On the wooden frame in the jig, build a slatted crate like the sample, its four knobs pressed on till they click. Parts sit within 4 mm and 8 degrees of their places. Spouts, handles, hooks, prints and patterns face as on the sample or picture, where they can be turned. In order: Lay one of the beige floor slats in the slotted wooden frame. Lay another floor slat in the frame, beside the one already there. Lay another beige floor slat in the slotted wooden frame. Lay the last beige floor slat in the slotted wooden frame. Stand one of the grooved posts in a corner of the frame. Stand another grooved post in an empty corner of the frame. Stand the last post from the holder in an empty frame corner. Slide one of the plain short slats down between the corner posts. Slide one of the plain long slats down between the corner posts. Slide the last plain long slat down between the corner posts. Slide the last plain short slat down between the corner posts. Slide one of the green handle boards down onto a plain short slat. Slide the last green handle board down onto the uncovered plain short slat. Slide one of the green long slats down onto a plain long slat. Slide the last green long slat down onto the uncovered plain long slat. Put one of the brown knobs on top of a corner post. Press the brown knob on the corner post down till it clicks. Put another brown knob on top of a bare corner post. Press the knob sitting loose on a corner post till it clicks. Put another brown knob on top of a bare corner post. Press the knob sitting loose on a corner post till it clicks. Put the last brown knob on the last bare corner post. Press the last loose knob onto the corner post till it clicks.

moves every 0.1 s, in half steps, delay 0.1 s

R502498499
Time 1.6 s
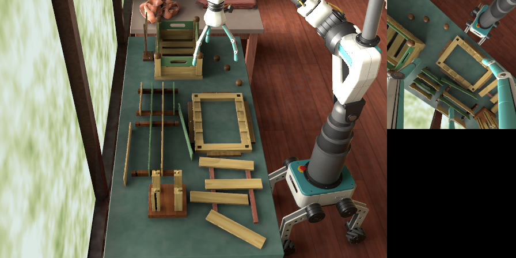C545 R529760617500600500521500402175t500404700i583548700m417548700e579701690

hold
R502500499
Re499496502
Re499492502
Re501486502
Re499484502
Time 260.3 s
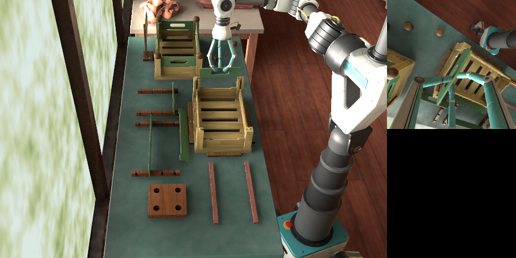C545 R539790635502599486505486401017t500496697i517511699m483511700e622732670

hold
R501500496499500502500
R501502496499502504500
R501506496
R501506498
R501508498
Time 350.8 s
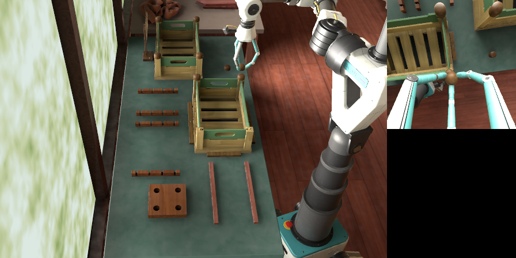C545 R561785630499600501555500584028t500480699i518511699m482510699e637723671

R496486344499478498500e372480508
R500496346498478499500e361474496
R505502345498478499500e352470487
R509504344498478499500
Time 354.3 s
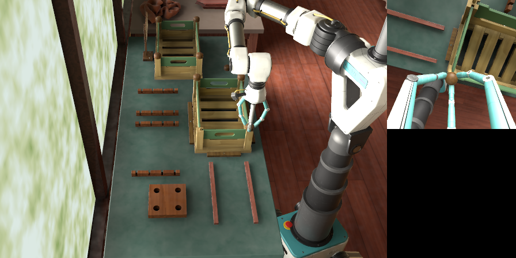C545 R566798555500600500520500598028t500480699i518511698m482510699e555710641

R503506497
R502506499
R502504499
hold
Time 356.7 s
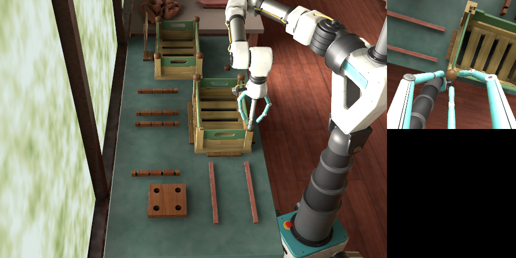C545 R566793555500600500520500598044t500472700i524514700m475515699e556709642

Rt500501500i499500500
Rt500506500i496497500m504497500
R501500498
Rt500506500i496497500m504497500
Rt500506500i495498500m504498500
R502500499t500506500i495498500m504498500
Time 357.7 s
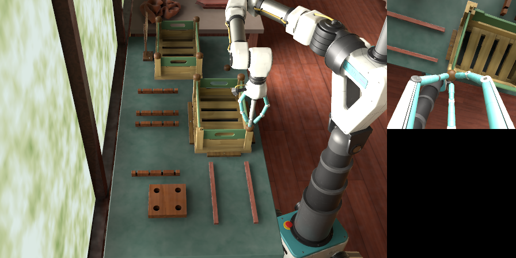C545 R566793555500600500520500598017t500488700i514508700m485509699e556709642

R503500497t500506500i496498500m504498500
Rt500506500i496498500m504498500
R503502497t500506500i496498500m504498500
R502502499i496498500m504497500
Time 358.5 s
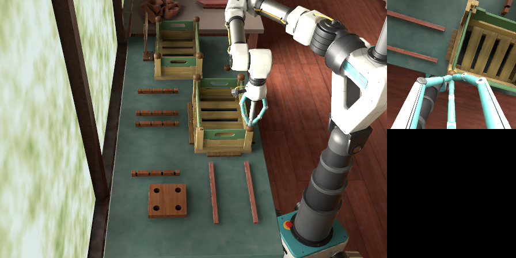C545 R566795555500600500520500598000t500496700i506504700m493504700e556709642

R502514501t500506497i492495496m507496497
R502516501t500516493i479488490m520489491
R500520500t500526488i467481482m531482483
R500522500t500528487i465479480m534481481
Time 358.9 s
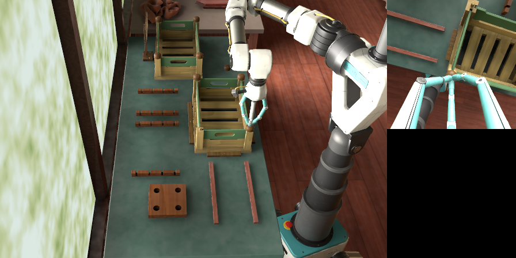C545 R566795555500600500520500598000t500498699i506503699m494503699e556709642

R500524500i465480480
R500528500
R500530500
R500532500
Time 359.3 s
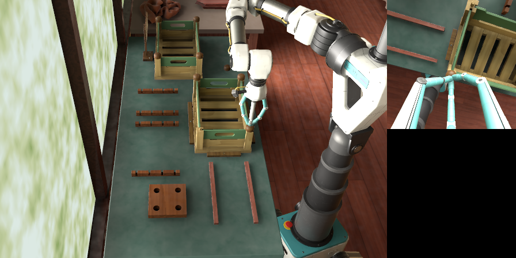C545 R566795555500600500520500598000t500499698i506503699m494503698e556709642

Rt500525488
hold
hold
R502514501t500520490i470483484m529484485
R504500499500500500500t500501497i489494494m511495494
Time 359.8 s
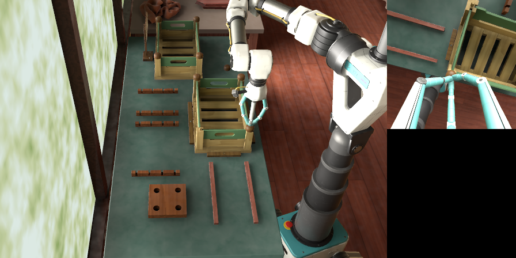C545 R566795556499600500520500598000t500499698i506503698m494502698e556709642

R505488497t500479501i512507500m489508500
R504476499t500473502i521512502m480512502
R502464513m480512503
R497460537t500489501
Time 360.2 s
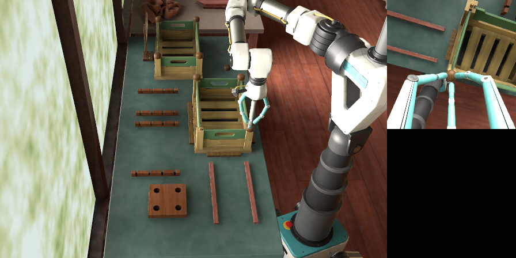C545 R566794556500600500520501598033t500476699i519511699m481511699e556709642

R490466574i503502500
R484476610
R482486639
R480494653
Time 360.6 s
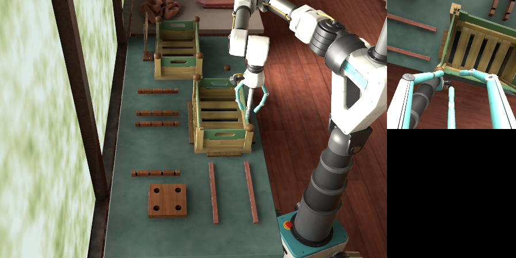C545 R564789569500600499520501598047t500470700i526514700m474515700e570709654

R480498657e713544584
R480502659e702544558
R482504657e687540537
R484506658e664536518
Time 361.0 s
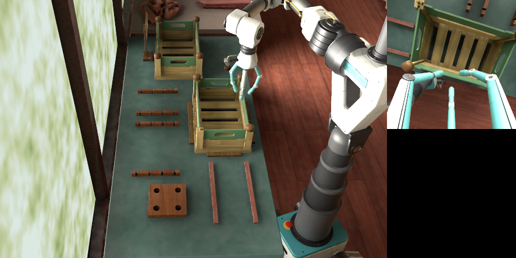C545 R559789598500600499520501598047t500470700i526514700m474515700e611718671

R484506658e644524507
R484508658e620520498
R486510659e602510495
R486512659e579506492
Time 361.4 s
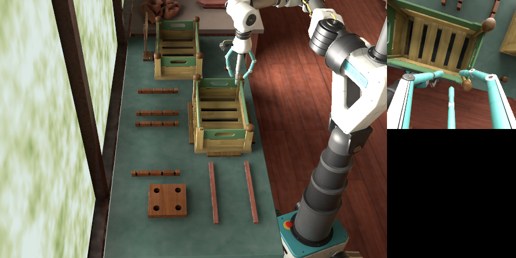C545 R557790622500600499520501598047t500470700i526514700m474515700e629721672

R488516659e561506491
R489520657502500499500e543504494
R489528655e528504496
R490536653e513506498
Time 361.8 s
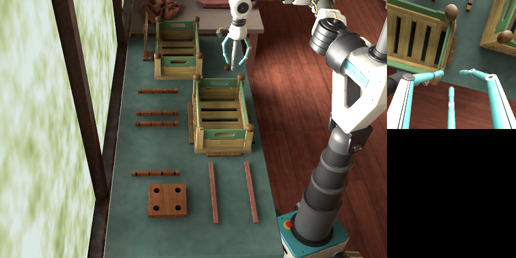C545 R555793649500600499520501598047t500470700i526514700m474515700e641722671

R490546652e504504499
R494556646e494506500
R496572632e483512501
R495584613e477518501
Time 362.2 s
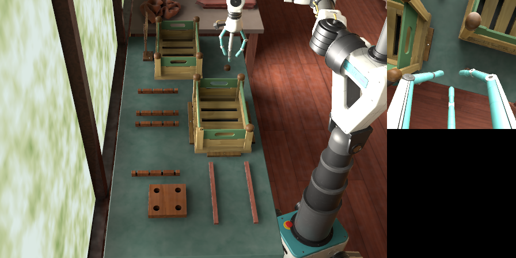C545 R553801674501600499520501598047t500470700i526514700m474515700e643723671

R496590582e473526500
R498586556
R500568527
R501548511
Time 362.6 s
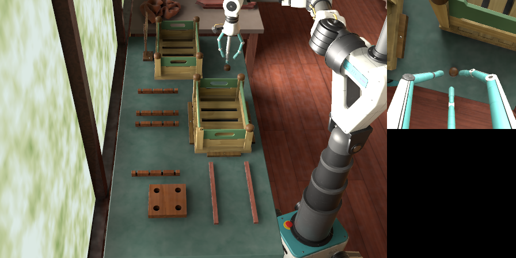C545 R553818689501600499520501598047t500470700i526514700m474515700e639727671

R499526502
hold
hold
R501498496
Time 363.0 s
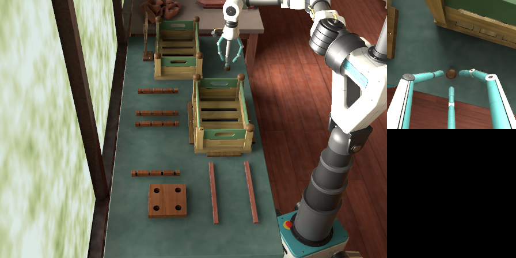C545 R553822690500600500520500598047t500470700i526514700m474515700e638727671

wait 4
R499496496
hold
hold
R499502498
R499508498
R499518496501500502500
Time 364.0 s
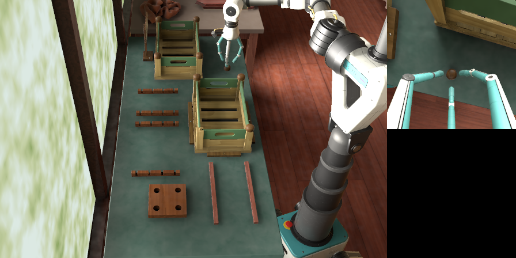C545 R552822690500600500520500598047t500470700i526514700m474515700e638727671

R499526496
R501530496e492518498
R501528498e488516498
R501522498e488516498
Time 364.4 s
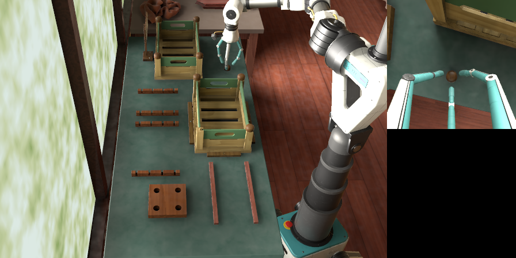C545 R552826689499600500520500598047t500470700i526514700m474515700e637729670

R501514498
R501506498
hold
hold
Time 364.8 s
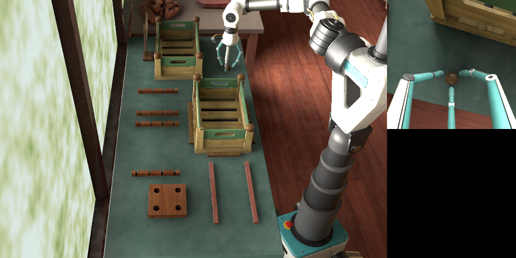C545 R552829690499600500520500598047t500470700i526514700m474515700e637730670

hold
Rt500503500i497499500m503499500
Rt500505500i495498500m505497500
Rt500505500i495497500
Rt500505500i495497500m504497500
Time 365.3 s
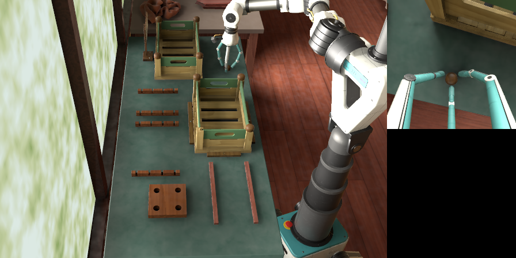C545 R552829690499600500520500598039t500474700i522513700m478513700e637730670

Rt500505500i495497500m505497500
Rt500505500i495497500
Rt500505500i495497500m501500500
Rt500504499i495497498m505497498
Rt500507497i490494496m511494496
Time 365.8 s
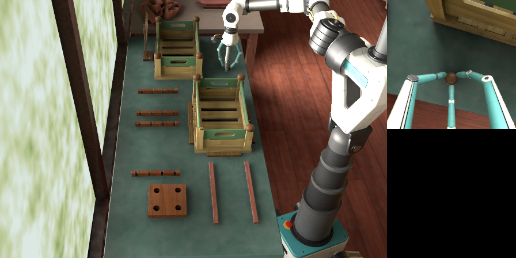C545 R552829690499600500520500598030t500479700i518511700m481511700e637730670

Rt500505498i493495497m509494497
Rm508495497
hold
Ri493496498m508496498
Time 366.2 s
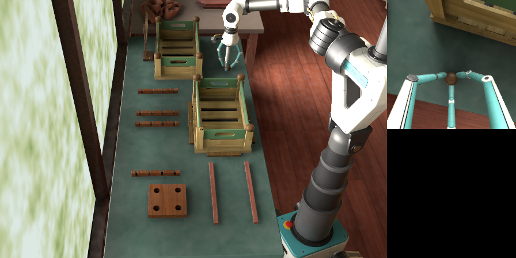C545 R552829690499600500520500598029t500479699i517510700m482510699e637730670

hold
hold
R501484496
R502470494
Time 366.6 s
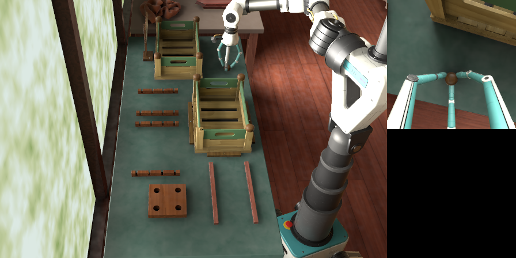C545 R552829690499600500520500598029t500479699i517510700m482511699e637730670

R500444487
R495422475500498500500e506486502
R488402448500494500500e503480503
R480392419500492500500e497482503
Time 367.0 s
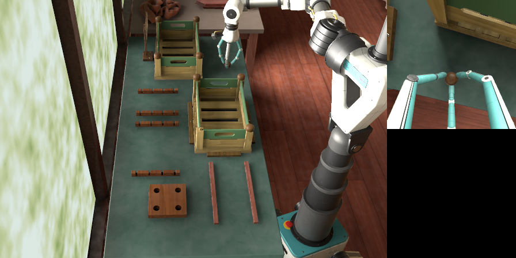C545 R552820687499600500520500598029t500479699i517510700m482511699e639727671

R473398388500488500500e488478505
R469410367500486500500t500506498i492496497m508494497e469482505
R466428356500484500500t500507498i490496497m509494497e458484506
R465440352501484498500i490495497m510493497e446490507
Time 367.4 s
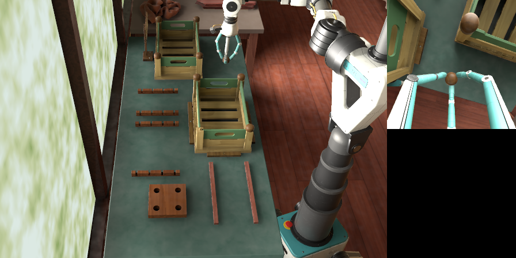C545 R547804669498600501513500599028t500479699i517510699m481510699e637723671

R464452347499484498500t500507498e429490506
R463458345498484499500m511494497e418490503
R461466342498482499500e410484502
R462470340498482499500e395484496
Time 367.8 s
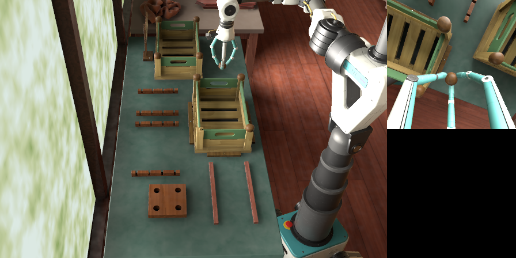C545 R542797648499600501505499600028t500479699i517510699m481510699e628722672

R463474339498482499500t500507498m511494496e384482490
R462476340498484499500
R464480341500484500500
R464482341500484500500
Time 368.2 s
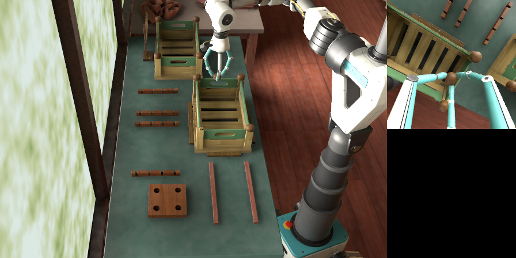C545 R535792621499600500495500600028t500480699i517510699m482510699e609719671

R464484339500482500500
R464484339498482499500
R464486339498482501500
R466488342498482501500
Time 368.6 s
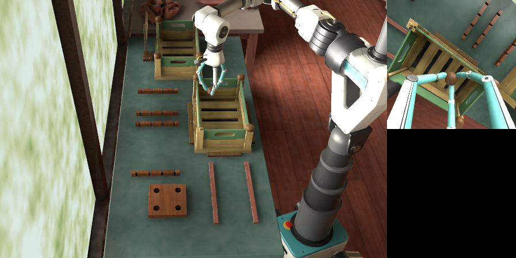C545 R528790591499600501483499599027t500480699i517510699m482510699e578711660

R467490344498484501500
R467492352498484499500i490494497
R472498371500486500500e405472407
R476504391499488502500
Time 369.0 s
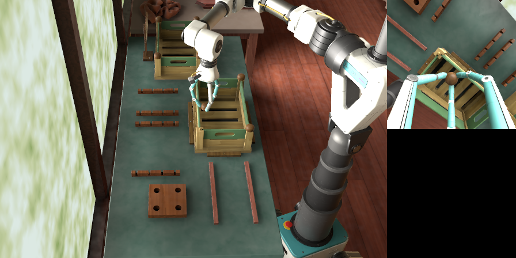C545 R522789569499600500475500597027t500480699i517510699m482510699e561708647

R486510423499492502500
R492514450
R499512477
R500506492498498501500
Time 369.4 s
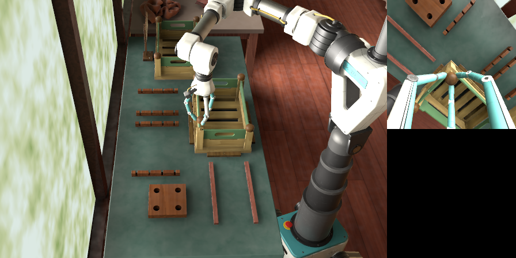C545 R518791553499600501470499595027t500480699i517510699m482510699e550705634

hold
hold
hold
hold
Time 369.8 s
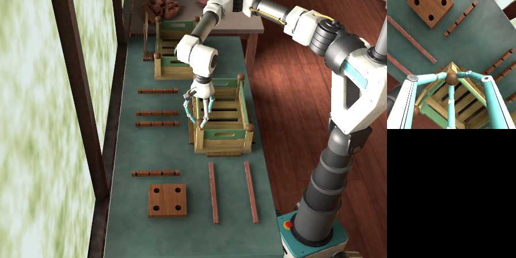C545 R518791552499600499469500595027t500480699i517510699m482510699e550705635

hold
R504498499
hold
hold
R504496501
Ri490493496m511495497
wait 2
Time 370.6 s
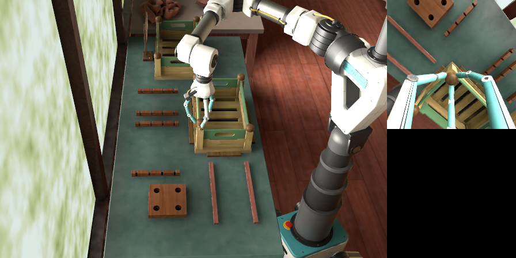C545 R518791553499600499469500595027t500480699i517510699m482510699e550705635

R502512501
R499524502
R499532502
R500530500
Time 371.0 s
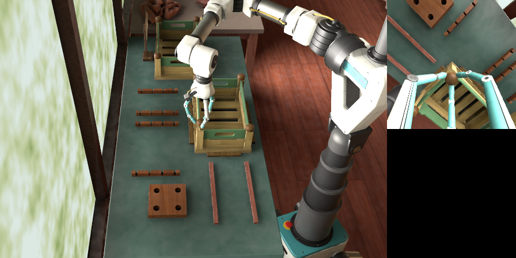C545 R518793553499600499469500595027t500480699i517509699m482510699e550706635

R502524499
R504518499
R504512499
R502508499
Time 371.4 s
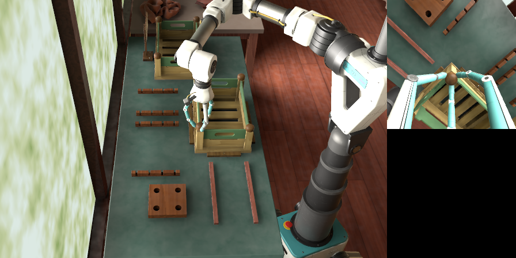C545 R518798553499600499469500595027t500480699i517509699m482510699e550708635

R502506499i490495497m510494497
R502506499
hold
hold
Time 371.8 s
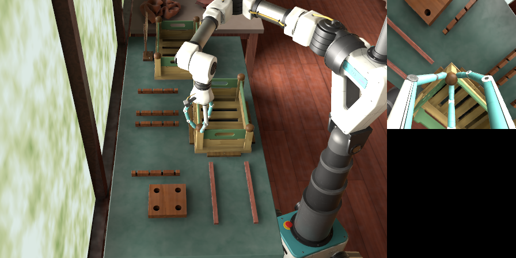C545 R518800553499600500469500595027t500480699i517510699m482510699e550708635

hold
Rt500505499i492495498m508496498
Rt500502499i497498499m503499499
Rt500499500i501500500m499500500
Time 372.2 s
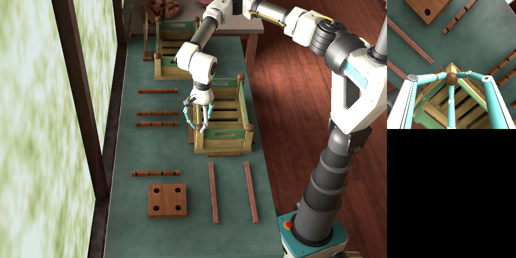C545 R518800553499600499469500595028t500480699i517510699m482510699e550708635

Rt500499500i501501500m499501500
Rt500498500i502501500m498501500
Rt500498500i502501500m498501500
Rt500494500i506503500m495503500
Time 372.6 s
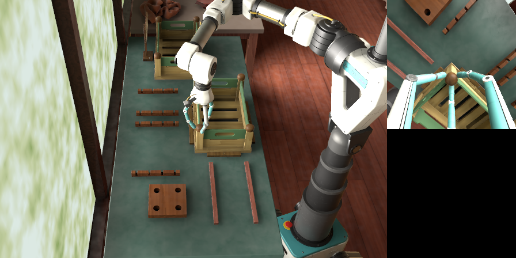C545 R518800553499600499469500595033t500477699i519511699m480512699e550708635

R502496499
hold
R502490499t500498500i502501500m498501500
R502484499
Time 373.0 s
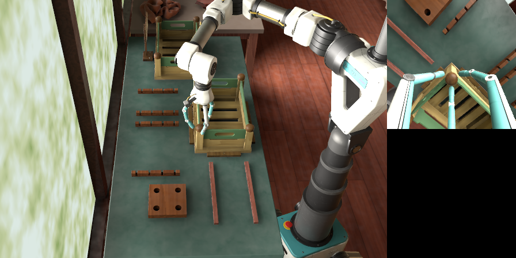C545 R518800553499600499469500595043t500472699i524514699m476514699e550708635

R502472499
R502464499
R502464499502500499500
R502470499
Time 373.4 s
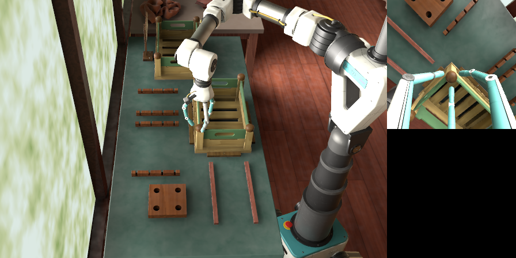C545 R518796553499600499469500595045t500471699i525514699m475515699e550707635

R503480497
R502488499500500500500
hold
hold
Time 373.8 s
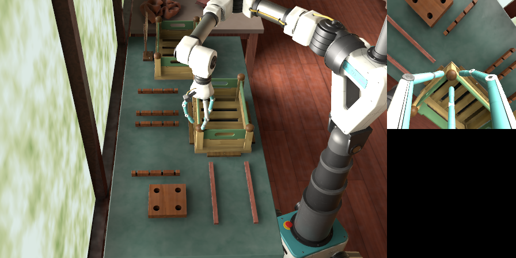C545 R518793553500600500469500595045t500471699i525514699m475515699e550706635

hold
Ri499499500m501500500
R502500499t500504500i496498500m504498500
hold
Ri496498500m504498500
R504500499t500504500i496498500m504498500
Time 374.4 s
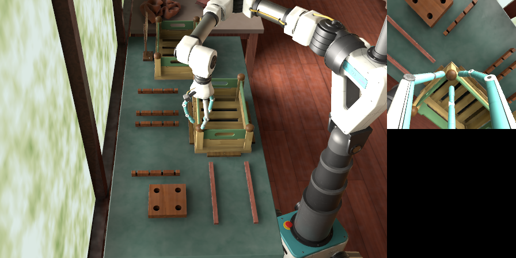C545 R518793553499600500469500595038t500475699i521513699m478513699e550706635

R504500499i496497500m504498500
R504502499t500503500i496498500m504497500
Rt500503500i496498500m504497500
R502502499t500503500i496498500m504498500
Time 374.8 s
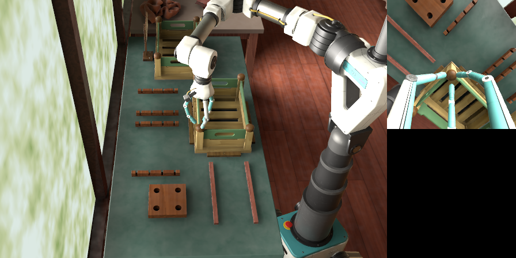C545 R518793553499600500469500595028t500478699i517510699m483510699e550706635

Rt500503500i496498500m504498500
R502500499t500503500i496497500m504498500
R502500499t500503501i496497500m504498500
R502502499t500503501i496497500m504498500
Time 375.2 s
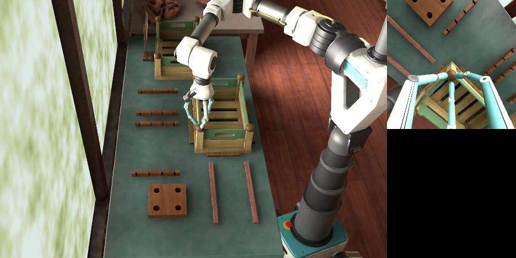C545 R518794553499600500469500595018t500482699i512507699m488507699e550707635

R502504499t500504500i496498500m504498500
R502508499t500505500i496498500m504497500
R502508499t500505500i496498500m504497500
R504510501t500505500i496498500m504497500
